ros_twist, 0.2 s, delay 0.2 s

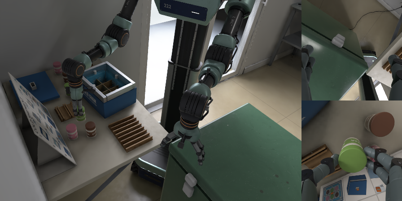R 568 -301 970, 2 0 -100, 83 56 2, 39, tips 0 -28 145, 12 28 147, -12 28 147. L 656 238 1086, 0 0 -100, 0 -100 0, 126, tips 0 75 145, 12 -74 147, -12 -74 147. Base. Camera 1222 328 1806, -70 -28 -66, -43 90 7

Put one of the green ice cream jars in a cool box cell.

right_twist: {linear: {x: -0.115, y: -0.023, z: 0.178}, angular: {x: -0.03, y: -0.06, z: 0.22}}
right_gripper: {position: 0.024}
right_thumb: {thumb_x: 0.000, thumb_y: 0.000, thumb_z: 0.000}
right_index: {index_x: 0.000, index_y: 0.000, index_z: 0.000}
right_middle: {middle_x: 0.000, middle_y: 0.000, middle_z: 0.000}
left_twist: {linear: {x: 0.000, y: 0.000, z: 0.000}, angular: {x: 0.00, y: 0.00, z: 0.00}}
left_gripper: {position: 0.126}
left_thumb: {thumb_x: 0.000, thumb_y: 0.000, thumb_z: 0.000}
left_index: {index_x: 0.000, index_y: 0.000, index_z: 0.000}
left_middle: {middle_x: 0.000, middle_y: 0.000, middle_z: 0.000}
cmd_vel: {linear: {x: 0.000, y: 0.000}, angular: {z: 0.00}}
